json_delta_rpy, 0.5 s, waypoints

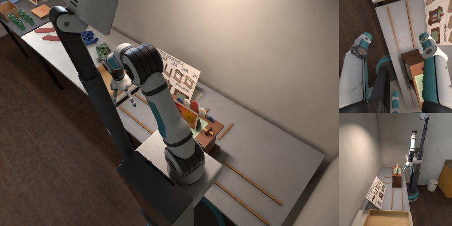R 200 540 439, 12 11 -99, 34 -94 -6, 158, tips 0 -90 147, 86 -28 147, 53 73 147, -53 73 147, -86 -28 147. Base. Camera -216 -271 1365, 40 46 -79, 67 -73 -9

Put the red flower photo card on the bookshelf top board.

{"done": true}
